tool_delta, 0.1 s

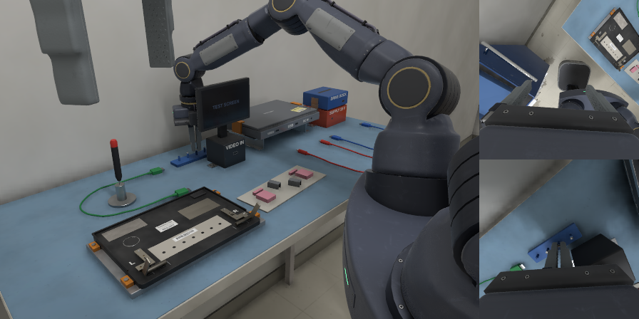R -135 397 1003, 0 100 0, 97 0 23, 5. L -81 44 270, 0 100 0, 21 0 98, 110. Base. Camera 435, -1 40 92, 100 2 0

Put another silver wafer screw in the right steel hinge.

R500500480500500500495 L500500500500500500500 B500500500
